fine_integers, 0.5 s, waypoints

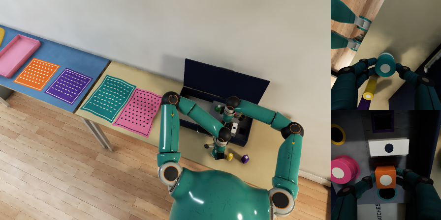R 513 16 63, 1 0 -100, -99 11 -1, 35, tips 0 -26 145, 12 26 146, -12 26 146. L 330 32 55, 0 0 -100, 91 40 0, 37, tips 0 28 145, 12 -27 147, -12 -27 147. Base. Camera -173 132 1329, 47 17 -87, 27 -96 -4
51262,1562,6334,-20878,23376,-22,3528,0,-2648,14488,1152,2587,14598,-1151,2593,14649,32958,3225,5529,-17140,-26299,-37,3743,0,2765,14545,1151,-2712,14655,-1152,-2665,14653,0,0,0

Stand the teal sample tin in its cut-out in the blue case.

51174,1452,9276,-20873,23377,-32,3943,0,-2739,14526,1152,2620,14629,-1151,2531,14673,35336,5031,14416,-17150,-26307,-31,2300,0,1750,14265,1151,-1799,14456,-1152,-1978,14464,-13,16,1
